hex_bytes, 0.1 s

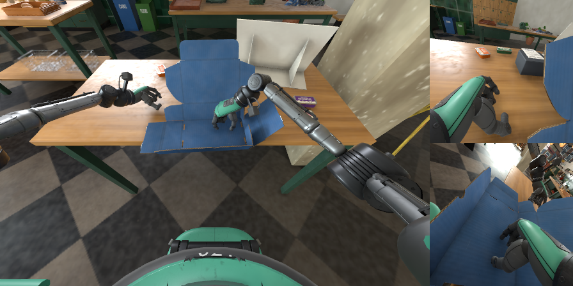R 37 444 398, 3 100 0, -99 3 11, 28, tips 15 17 125, 15 76 126, 6 43 74, -10 40 66, -22 39 59. L -250 436 552, 69 71 14, 19 0 -98, 29, tips 15 -16 108, 16 -76 108, 6 -44 74, -10 -40 66, -22 -39 60. Base. Head 0 46. Camera 1263, 0 81 58, 100 0 0

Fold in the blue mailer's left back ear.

8008008008008008009E280080080080180F7FE8008008008008008008008008008968488A5800800800B3D800800800800800800800800800800800800800800800800800800800800
